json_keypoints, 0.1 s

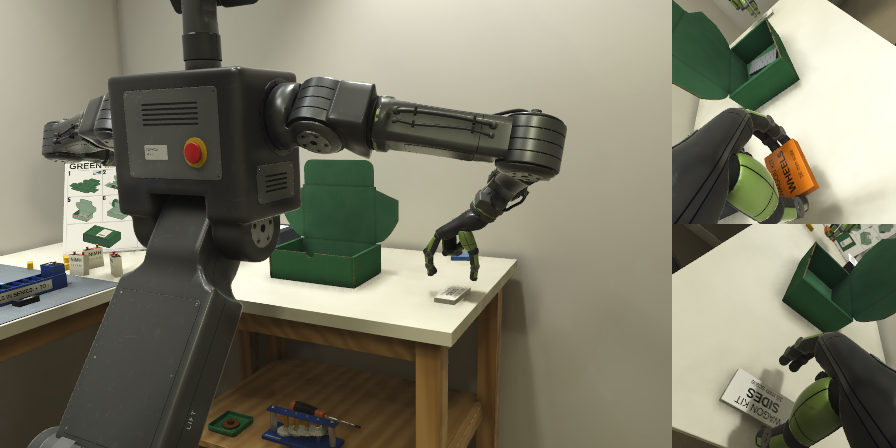R 379 -329 856, 0 2 -100, 6 100 2, 75, tips 15 1 124, 23 91 125, 6 92 125, -10 40 66, -21 40 59. L 395 323 878, 0 -1 -100, -9 100 -1, 57, tips 15 -11 124, 23 -83 126, 6 -82 125, -10 -43 56, -22 -42 51. Base. Camera -774 -676 1184, 87 47 -18, 47 -88 -3
{"right": {"points": [378.6, -330.9, 975.7, 376.2, -376.5, 855.0, 381.9, -281.6, 856.5], "thumb": [15.1, 1.4, 124.5], "index": [23.4, 91.2, 125.4], "middle": [6.1, 91.7, 125.4], "ring": [-9.8, 40.1, 66.1], "little": [-21.1, 39.5, 59.0]}, "left": {"points": [395.9, 325.0, 998.4, 391.9, 361.5, 877.9, 398.8, 285.1, 878.9], "thumb": [15.2, -10.8, 124.1], "index": [23.4, -83.1, 125.7], "middle": [6.5, -81.9, 125.3], "ring": [-9.9, -43.2, 55.7], "little": [-22.0, -41.9, 51.1]}, "base": [0.0, 0.0, 0.000]}

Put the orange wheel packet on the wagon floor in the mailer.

{"right": {"points": [379.1, -330.8, 975.7, 376.6, -376.6, 855.0, 382.4, -281.4, 856.5], "thumb": [15.2, 0.9, 124.4], "index": [23.4, 91.3, 125.4], "middle": [6.0, 92.3, 125.4], "ring": [-9.8, 40.1, 65.6], "little": [-20.9, 39.6, 59.1]}, "left": {"points": [400.8, 306.2, 1007.4, 397.1, 335.4, 887.0, 403.2, 273.7, 887.8], "thumb": [15.3, -26.6, 122.4], "index": [23.5, -79.5, 125.6], "middle": [6.4, -72.2, 123.4], "ring": [-10.0, -43.5, 55.4], "little": [-21.6, -42.0, 51.2]}}
